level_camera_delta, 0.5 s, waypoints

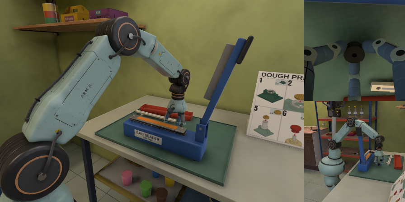R 123 384 718, -1 100 -2, -52 2 86, 25, tips 0 -20 146, 18 11 146, -18 10 147. Base. Camera 423, 0 33 95, 100 -1 0

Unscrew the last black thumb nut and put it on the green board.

R500510500500500500505t500497500i503502500m497502500 B500500500
